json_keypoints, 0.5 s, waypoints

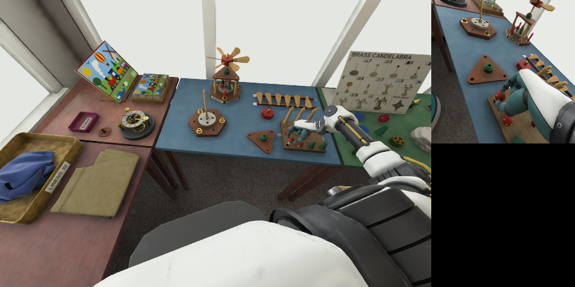R 375 -530 70, -7 25 -97, 97 26 -1, 12, tips 15 28 124, 16 66 125, 6 44 64, -10 41 57, -21 40 52. Base. Camera 58 -30 732, 52 -18 -83, -32 -95 0
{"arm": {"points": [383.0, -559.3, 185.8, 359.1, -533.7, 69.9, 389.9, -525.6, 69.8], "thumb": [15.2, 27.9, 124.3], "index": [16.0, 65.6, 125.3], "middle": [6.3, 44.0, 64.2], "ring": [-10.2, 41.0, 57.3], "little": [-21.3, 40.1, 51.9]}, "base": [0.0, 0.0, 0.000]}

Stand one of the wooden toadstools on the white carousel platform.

{"arm": {"points": [403.9, -514.4, 212.6, 385.4, -491.5, 95.8, 404.8, -486.6, 95.4], "thumb": [16.4, 40.5, 121.4], "index": [17.6, 53.2, 122.2], "middle": [6.3, 44.7, 63.5], "ring": [-10.0, 42.6, 55.7], "little": [-21.5, 41.7, 50.5]}}
